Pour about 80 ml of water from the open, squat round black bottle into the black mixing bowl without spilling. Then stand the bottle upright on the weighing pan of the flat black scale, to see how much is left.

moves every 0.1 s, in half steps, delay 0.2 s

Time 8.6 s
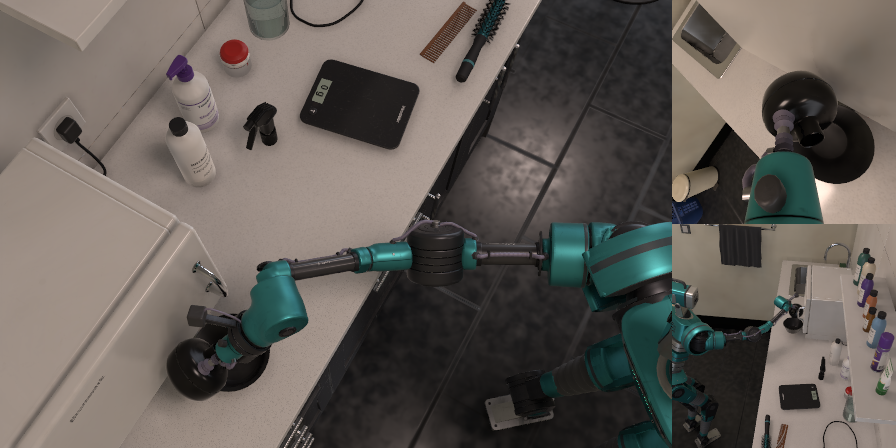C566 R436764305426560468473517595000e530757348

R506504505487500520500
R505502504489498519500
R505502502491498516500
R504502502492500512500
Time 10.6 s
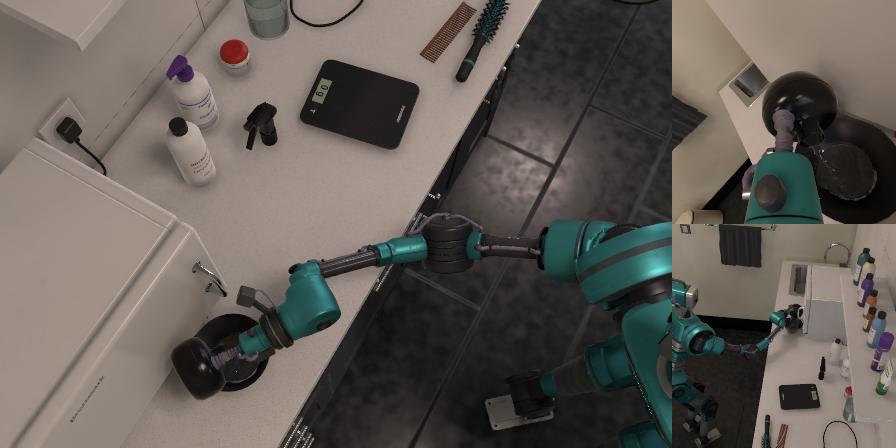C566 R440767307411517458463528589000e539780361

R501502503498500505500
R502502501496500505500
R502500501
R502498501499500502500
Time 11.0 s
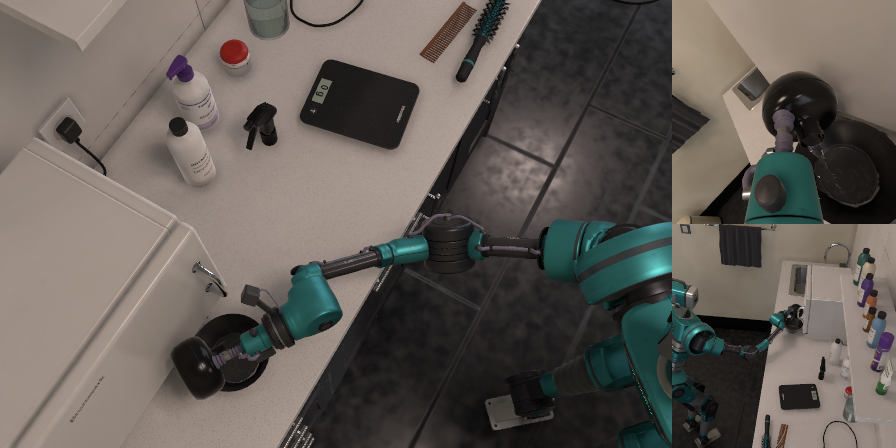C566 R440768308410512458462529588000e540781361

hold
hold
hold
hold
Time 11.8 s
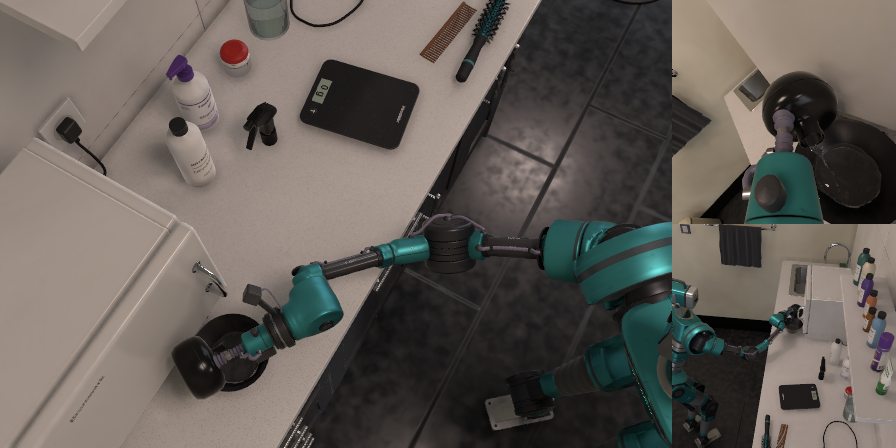C566 R440767308410511457462529588000e540781361

hold
hold
hold
R499496497505500494500
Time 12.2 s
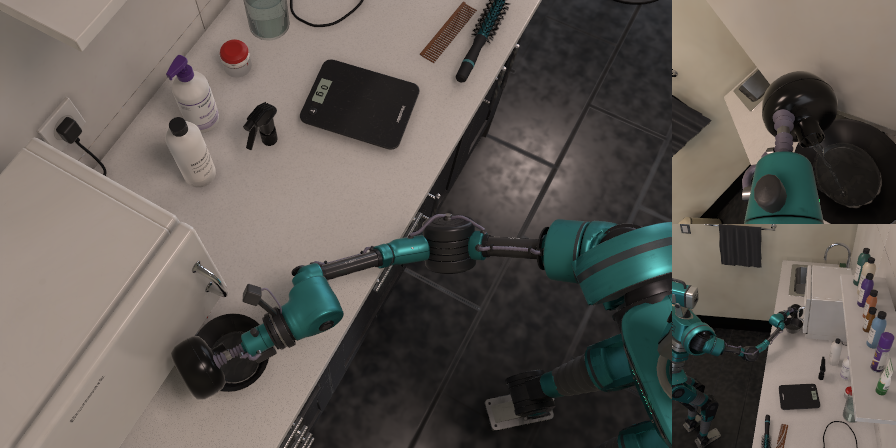C566 R440767308410511457462529588000e540781361

R495494496508500486500
R492492494513500480500
R492492494518500473500
R492488494518500469500
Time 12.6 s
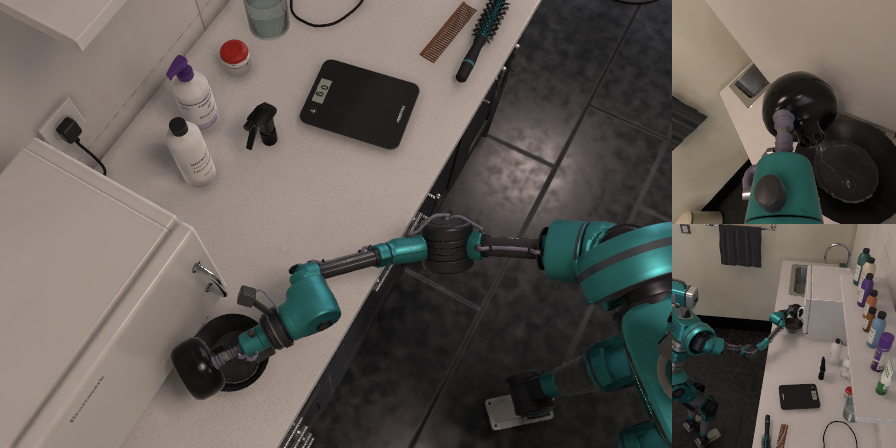C566 R440767307411520458464528589000e539779361

R492488492518500469500
R492488492519500471500
R493488497519500471500
R494488499520500470500
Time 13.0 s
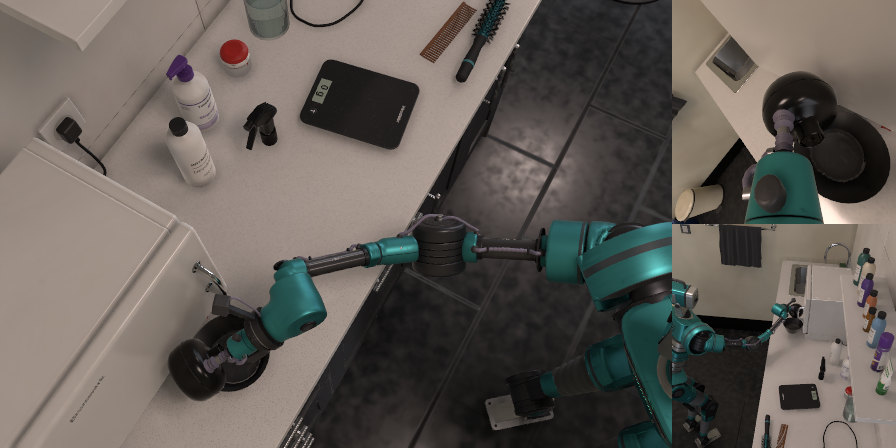C566 R437764305420548464470521593000e532766354

R500488500519500471500
R522490501520496474500
R544494504522492475500
R569498511522486479500
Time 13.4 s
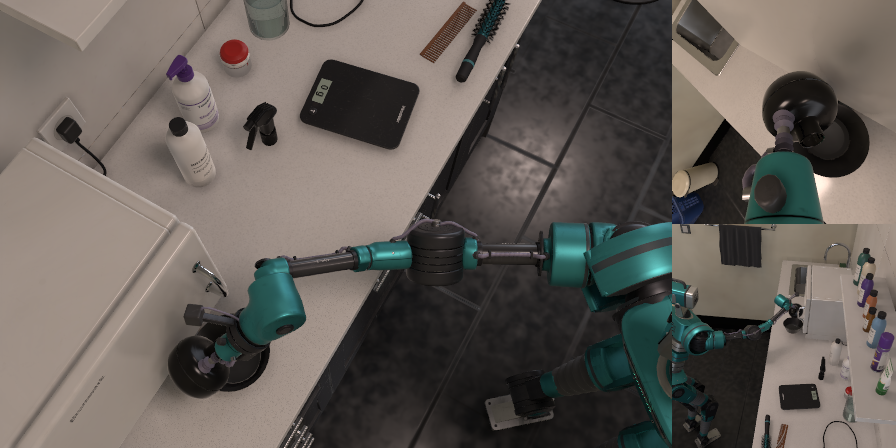C566 R437762305432567471474514595000e530755347

R589502522521482483500
R589506546520482485500
R581506564519482487500
R574508575519482487500
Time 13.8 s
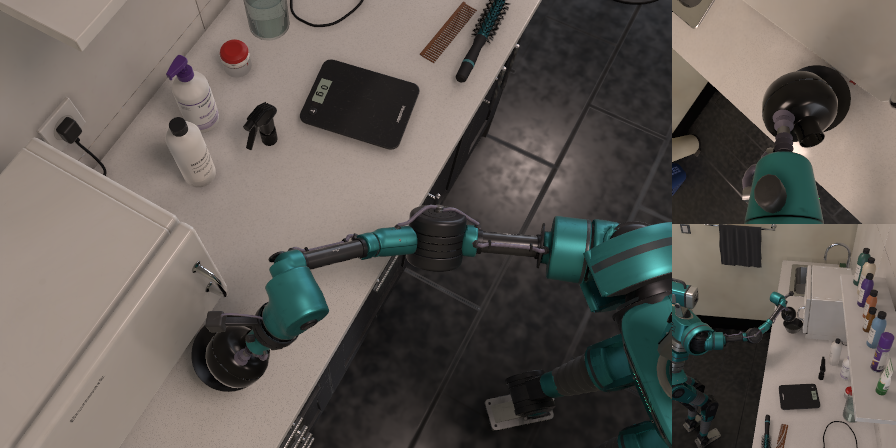C566 R456762311447582478463501593000e532756358

R567508580517484486500
R558508585516484488500e531512564
R552508591516484488500
R546508595516486488500
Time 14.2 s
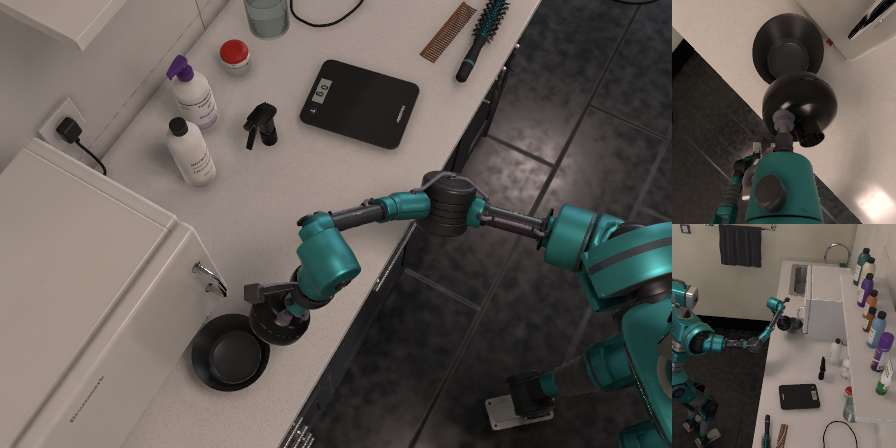C566 R471764329457589484452493587000e538759374

R545506596516486489500
R542506597516486489500
R539506598516486489500
R536508597514486489500
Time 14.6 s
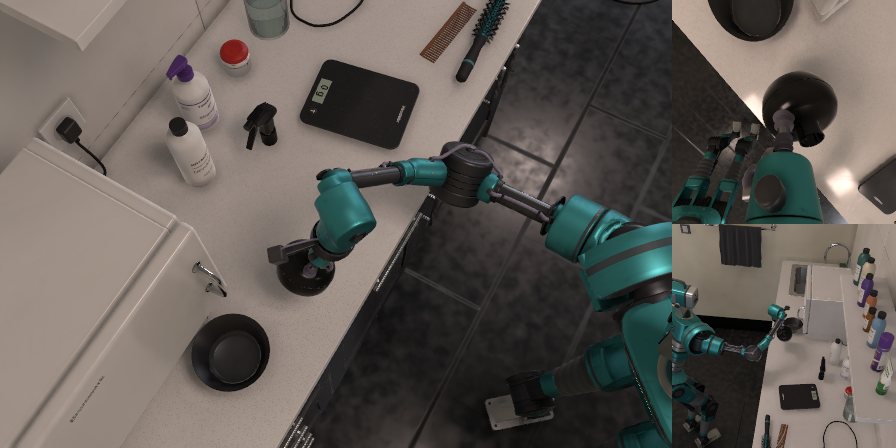C566 R480766350466594491442487580000e546758388

R535506599513488490500
R533506598515488491500
R533506598515488491500
R533506598513488490500
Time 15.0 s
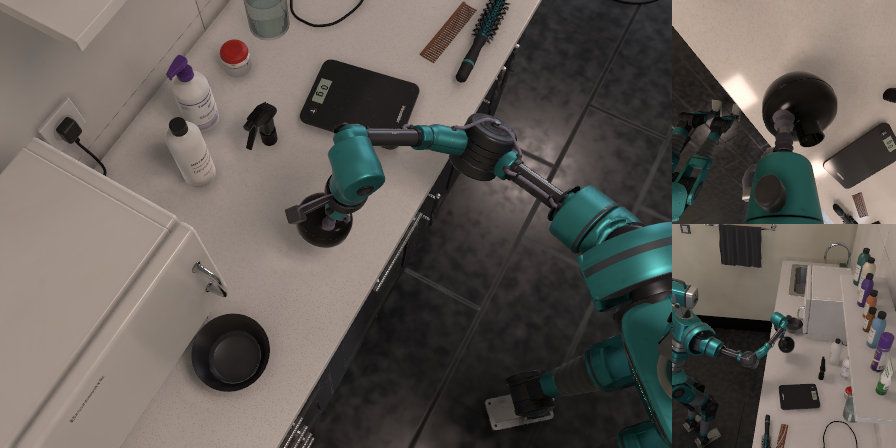C566 R488767372474597498433484572000e557756398

R533506598513488490500
R533504598515490491500
R531504597515490491500
R531506597515488491500
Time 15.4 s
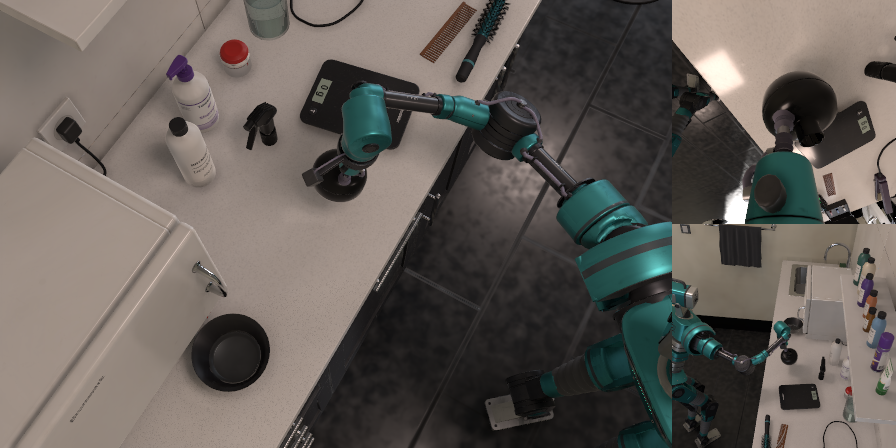C566 R495769394481598506426482564000e567752406

R531506597513488490500
R530506599513490490500
R530506599515490491500
R531504597514490493500
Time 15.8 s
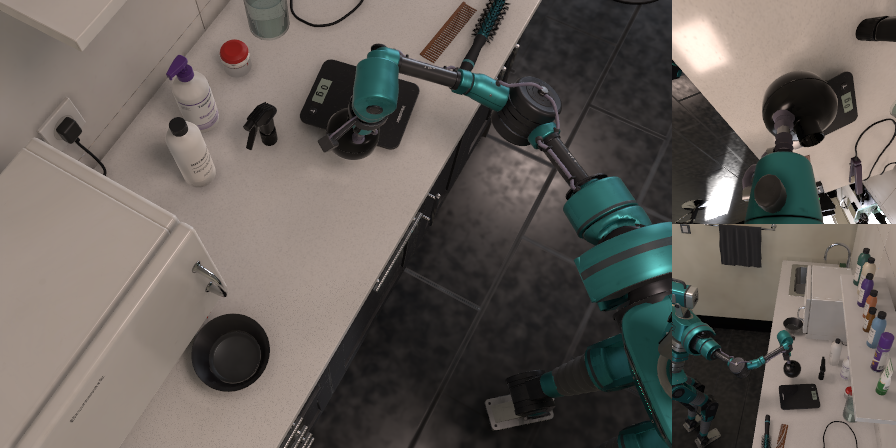C566 R502771416487598514419481555000e574749410

R530508594512490492500
R525524581510490491500
R519540561509492495500
R510546533505496498500
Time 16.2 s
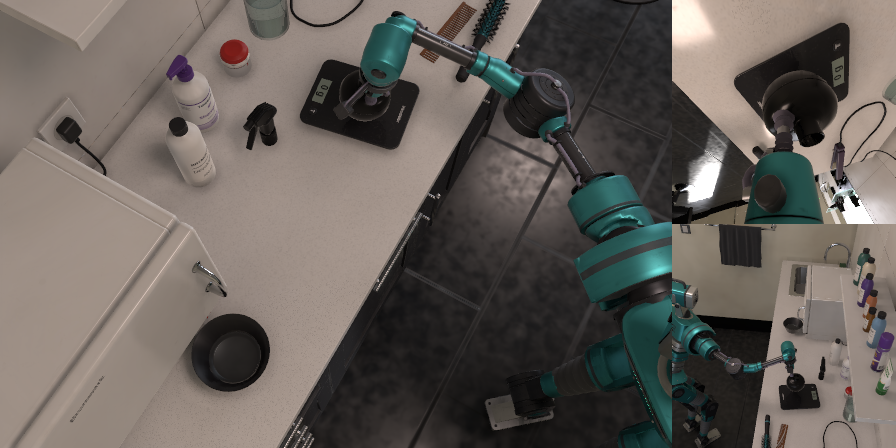C566 R508773435491597521414482548000e578747411

R504546511
R500536500
R499522497
R500512500
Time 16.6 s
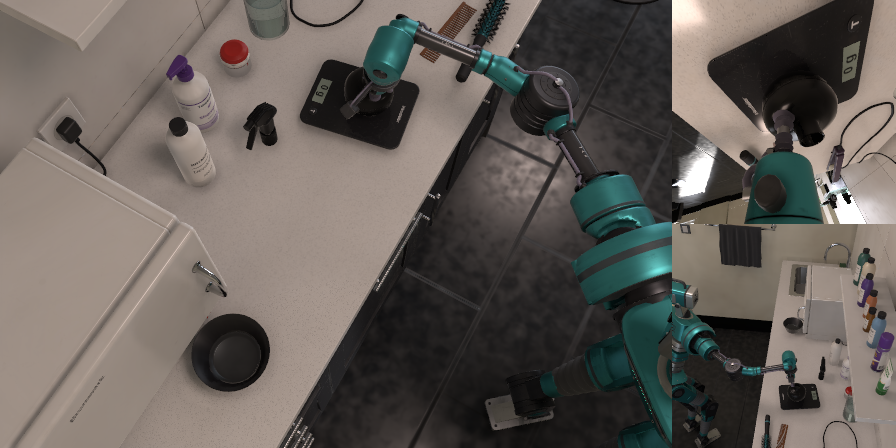C566 R510784442492597524413482545000e581747412

R500506500
R500504500
hold
R500504500
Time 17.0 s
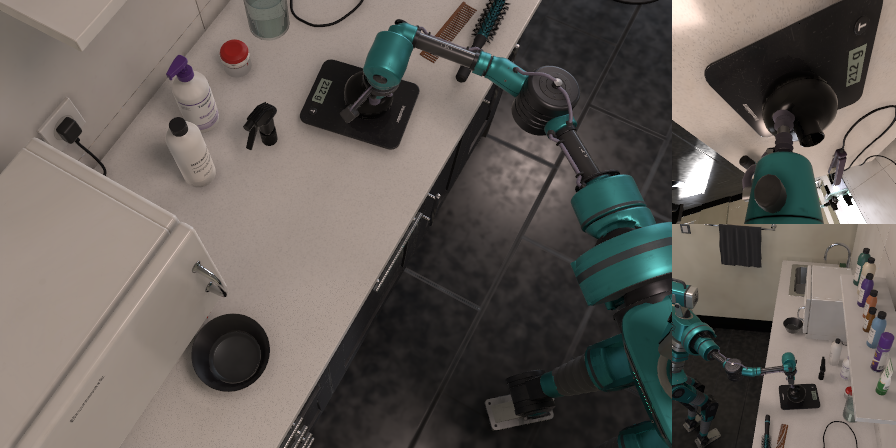C566 R510785441492597523413482545000e581747412

hold
hold
R500506500501500498530
hold
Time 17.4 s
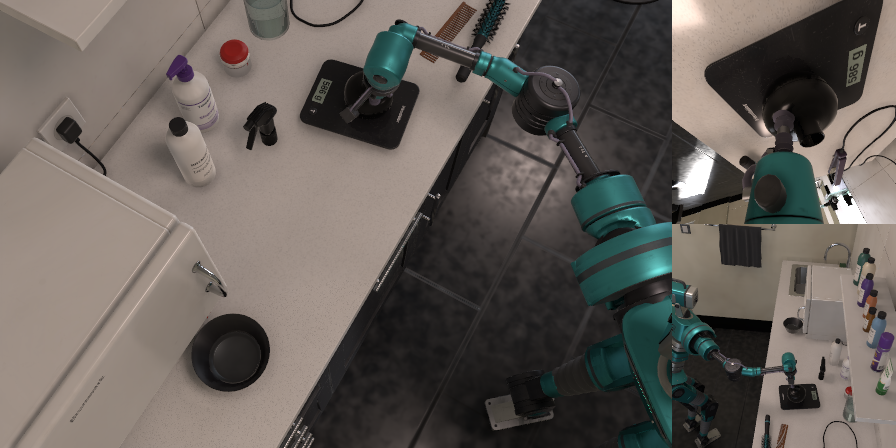C566 R510785441492597524413482545000e581747412

hold
R500504500500500500500
hold
hold
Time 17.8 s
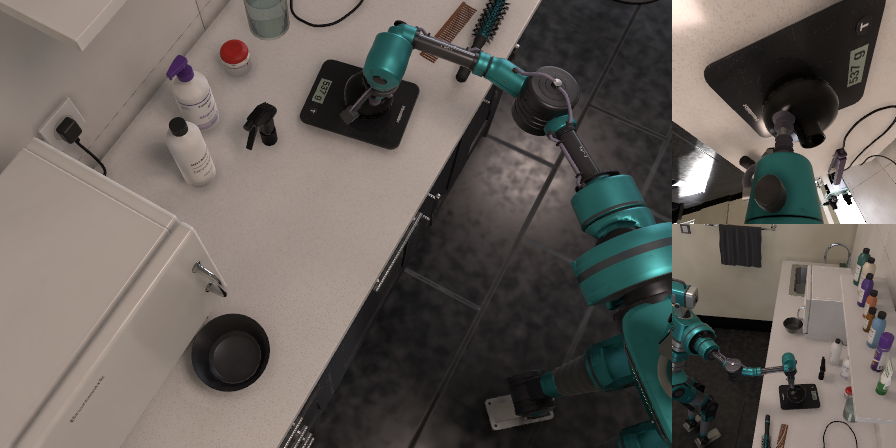C566 R510786441493597524413482545040e581747412

R501494498
R502482496
R502460490501502503500
R500436485503504503500
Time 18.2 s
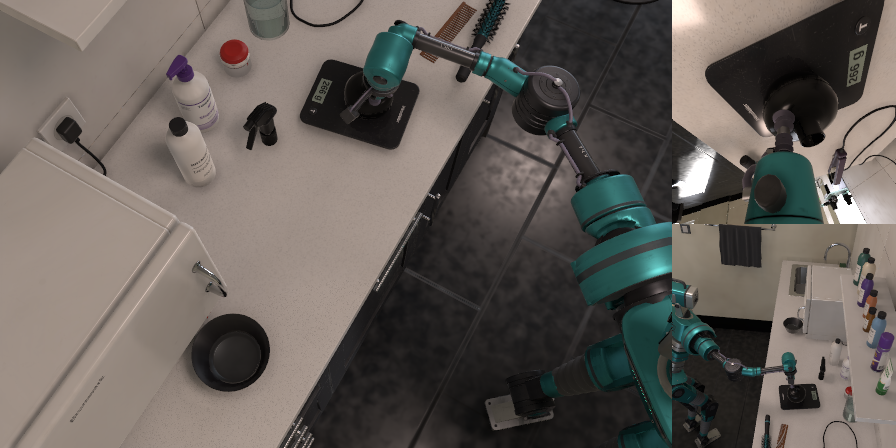C566 R510784441492597524413482545040e581746412

R493434486505508509500
R484456493506516516500
R478472499508520521500
R475476502509520524500
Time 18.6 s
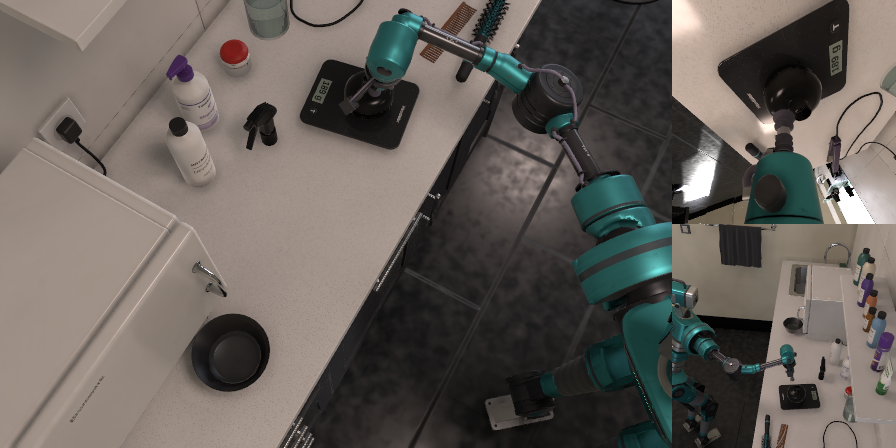C566 R509772438487595528418474551040e581745412

R476478500512520523500
R476478500510522522500
R476478500509522524500
R476478500511520525500
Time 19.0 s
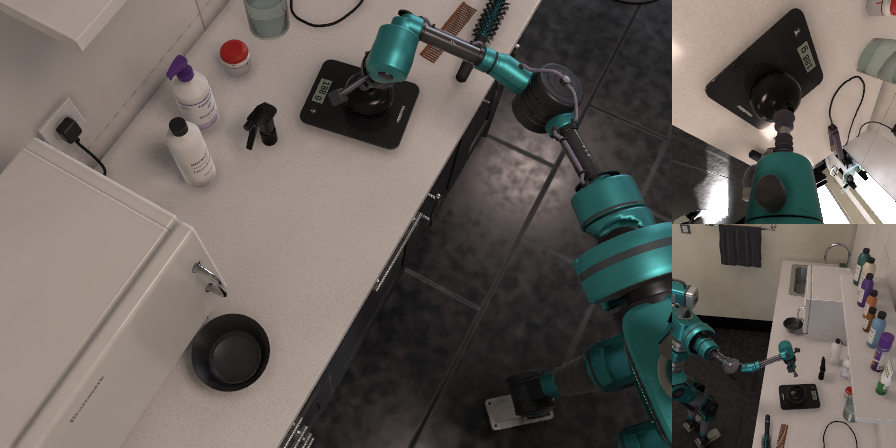C566 R503767439476589538433457560040e581745412

R476478500510518522500
R478480501509518519500
R484486502507514514500
R491490500505508509500
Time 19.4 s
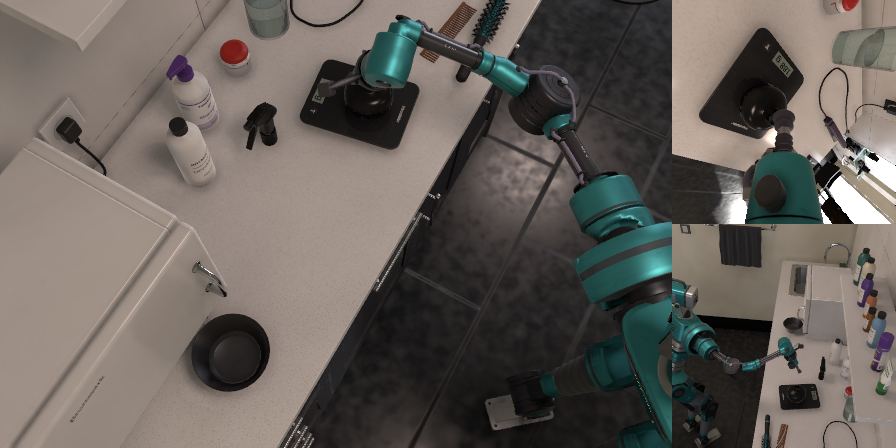C566 R498762439468581548451442565040e579746412

R494494499502504505500
R498498499501502503500
hold
hold
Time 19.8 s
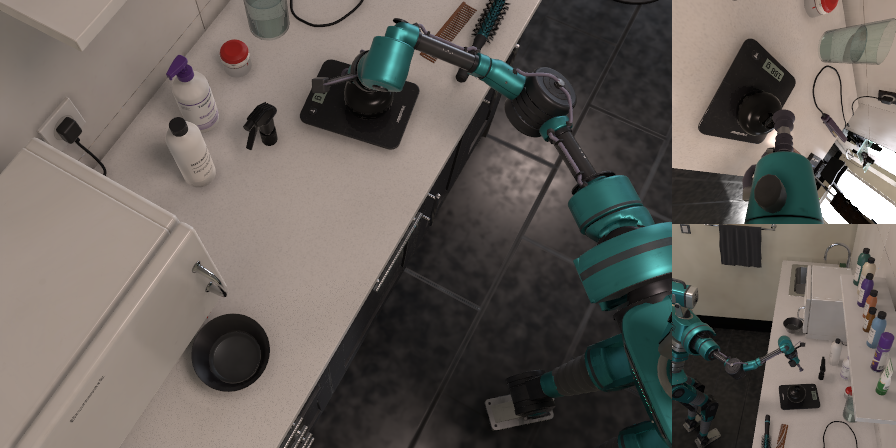C566 R496760439466579551457439566040e579746411

hold
hold
hold
hold
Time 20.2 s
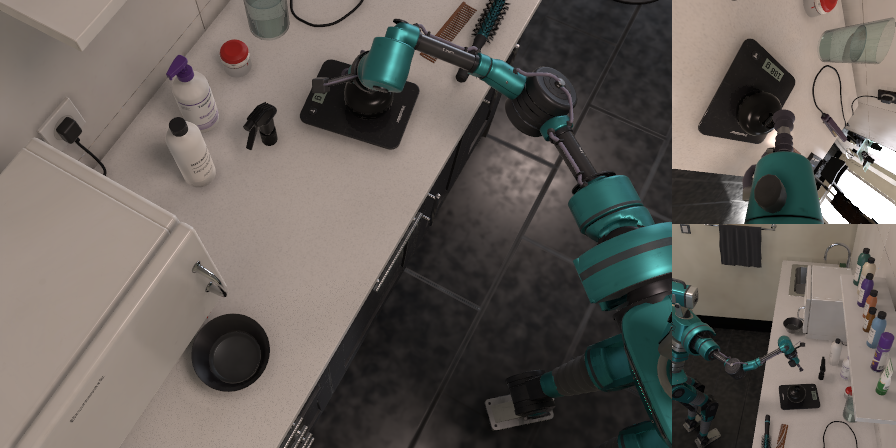C566 R497760439466579552457438566040e579746411

hold
hold
hold
hold
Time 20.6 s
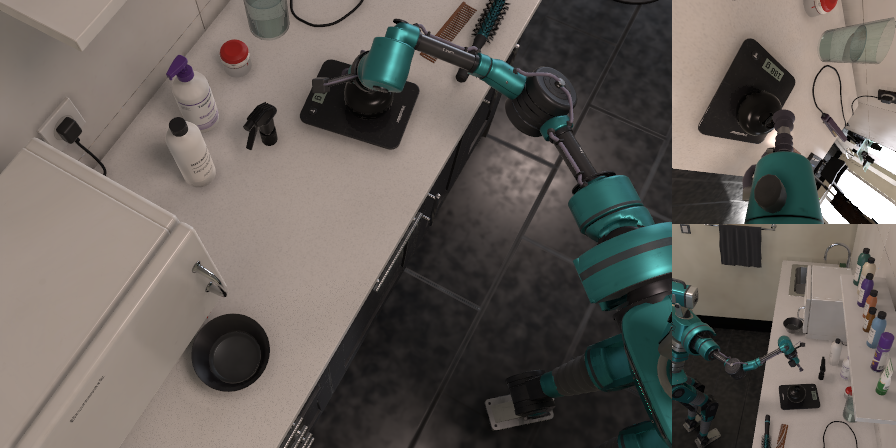C566 R497760439466579552457438566040e579746411

hold
hold
hold
hold
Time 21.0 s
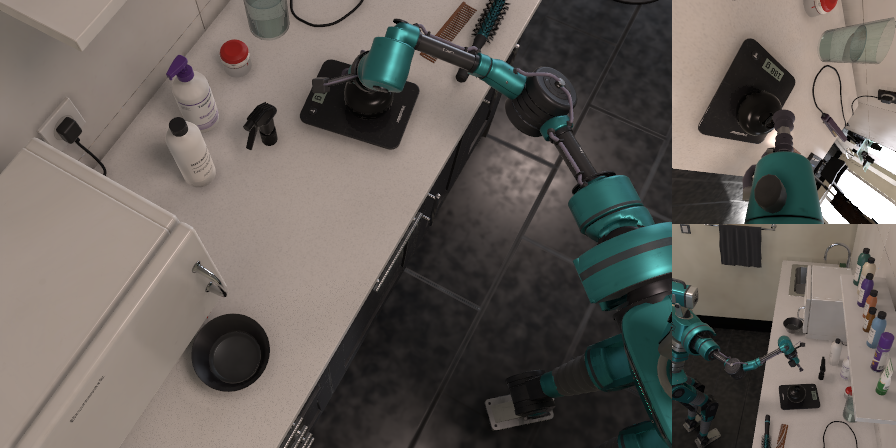C566 R497760439466579552457438566040e579746411

hold
hold
hold
hold
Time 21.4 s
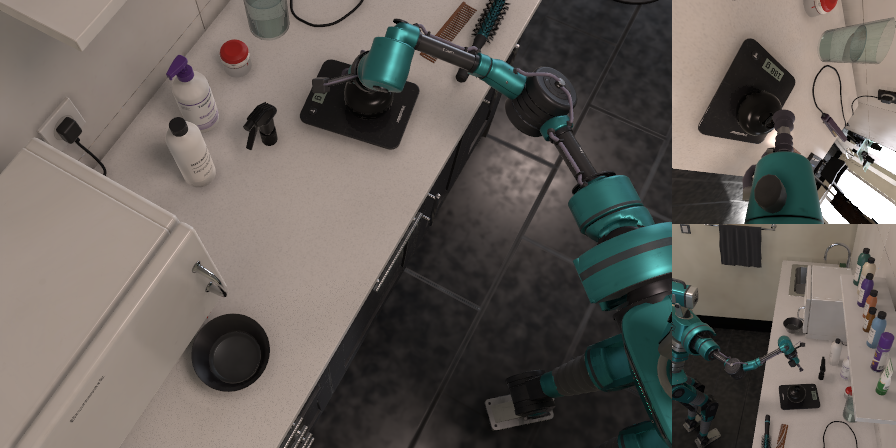C566 R497760439466579552457438566040e579746411

done
